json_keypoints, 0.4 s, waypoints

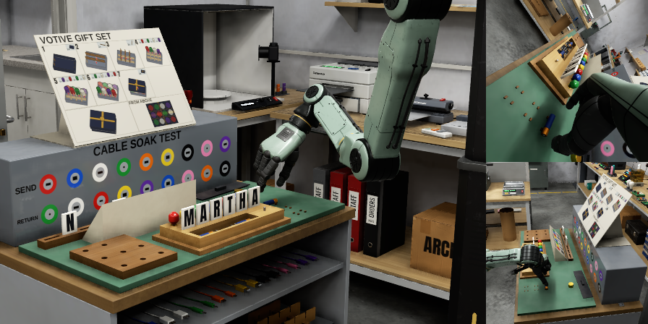R 524 -197 79, 34 -5 -94, 17 99 1, 41, tips 19 15 149, 20 97 151, 8 53 89, -14 48 80. Base. Camera -462 1568 627, 51 -83 -24, -85 -52 1
{"arm": {"points": [482.8, -191.4, 191.3, 518.5, -227.1, 78.3, 528.9, -167.1, 79.0], "thumb": [19.2, 14.7, 148.9], "index": [19.6, 96.9, 150.5], "middle": [7.9, 52.6, 89.5], "ring": [-13.6, 48.5, 79.7]}, "base": [0.0, 0.0, 0.000]}

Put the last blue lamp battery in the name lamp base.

{"arm": {"points": [484.3, -192.1, 147.6, 519.4, -228.5, 34.5, 529.8, -168.1, 34.9], "thumb": [19.3, 14.5, 148.9], "index": [19.7, 97.2, 150.5], "middle": [7.7, 52.7, 90.0], "ring": [-13.8, 48.5, 80.2]}}
